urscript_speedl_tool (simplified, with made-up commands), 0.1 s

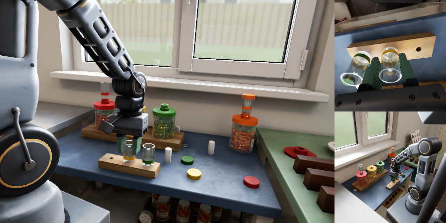R -97 268 547, 0 100 -1, -97 0 23, 33. Base. Camera 338, 1 27 96, 100 -5 0

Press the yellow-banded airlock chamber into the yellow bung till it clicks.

speedl(in_tool([0.000, 0.000, -0.090, 0.00, 0.00, 0.00]), a=5)
rq_move(201)
set_base([0.000, 0.000, 0.00])
